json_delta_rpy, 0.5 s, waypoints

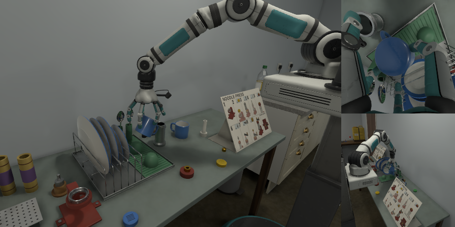R 553 454 180, -1 0 -100, 0 100 0, 155, tips 0 -105 139, 45 -13 148, 45 61 147, -44 61 147, -46 -13 148. Base. Camera -154 950 552, 69 -63 -37, -66 -75 6

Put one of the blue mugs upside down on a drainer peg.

{"arm": {"position": {"x": 4.4, "y": -3.1, "z": -1.6}, "rotation": {"roll": 0.2, "pitch": -0.3, "yaw": 0.6}, "index": {"index_x": -8.8, "index_y": 1.2, "index_z": -2.0}, "middle": {"middle_x": 0.1, "middle_y": -0.4, "middle_z": 0.1}, "ring": {"ring_x": -0.4, "ring_y": 0.2, "ring_z": 0.0}, "little": {"little_x": 8.9, "little_y": 1.3, "little_z": -1.9}}, "base": {"forward": 0.0, "left": 0.2, "turn_left": 0.0}}
